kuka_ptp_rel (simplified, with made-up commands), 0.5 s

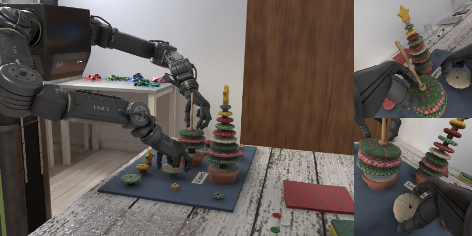R joints 53 47 -81 99 42 -37 62, 531 -120 39, -6 33 -94, 98 18 0, 66, tips 13 0 105, 20 78 106, 5 79 106, -8 33 51, -18 33 46. L joints 70 34 -86 97 52 -46 59, 555 10 135, -8 -30 -95, -94 34 -3, 31, tips 13 -18 104, 20 -59 106, 6 -66 105, -9 -35 53, -18 -33 48. Torso joints 742. Base. Camera 843 -1085 409, -29 93 -22, 95 30 1

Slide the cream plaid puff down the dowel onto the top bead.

R: PTP_REL {A1 12.33, A2 3.27, A3 2.00, A4 8.59, A5 15.05, A6 -9.71, A7 -6.33}
R: GRIP(51.1)
R: SET_thumb({thumb_x 0.1, thumb_y 1.1, thumb_z 0.3})
R: SET_ring({ring_x 0.2, ring_y 0.8, ring_z -3.3})
R: SET_little({little_x -0.4, little_y 1.1, little_z -2.6})
L: PTP_REL {A1 -5.29, A2 11.19, A3 -2.81, A4 17.94, A5 -18.64, A6 -8.94, A7 15.29}
L: GRIP(26.0)
L: SET_thumb({thumb_x 0.3, thumb_y -2.1, thumb_z 0.0})
L: SET_index({index_x 0.0, index_y 1.0, index_z 0.0})
L: SET_middle({middle_x -0.2, middle_y 4.5, middle_z 0.7})
L: SET_ring({ring_x 0.1, ring_y 1.4, ring_z 2.9})
